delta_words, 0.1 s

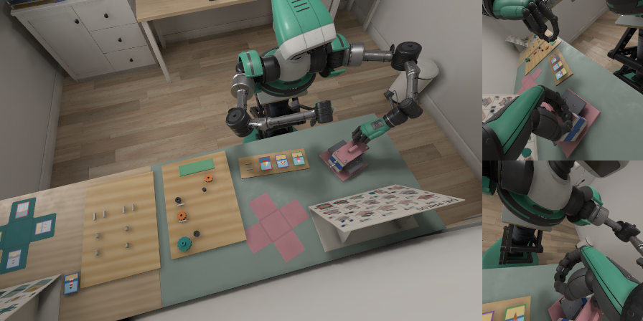R 278 818 575, 0 100 0, 38 0 92, 16, tips 15 32 124, 24 62 125, 6 63 125, -10 43 56, -22 42 51. L 497 897 532, 1 100 -1, 98 -1 20, 17, tips 18 -30 124, 24 -65 125, 6 -59 125, -10 -41 60, -21 -40 54. Base. Camera 1021, -3 90 43, 100 4 0

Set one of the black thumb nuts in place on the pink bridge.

R right 0 close 15t502524491i498488496m500489496r500499500l500500500 L down 1 away 1 tipaway 1 cw 2 open 1t500500500i500499500m500498500r500500501l500500501 B500500500
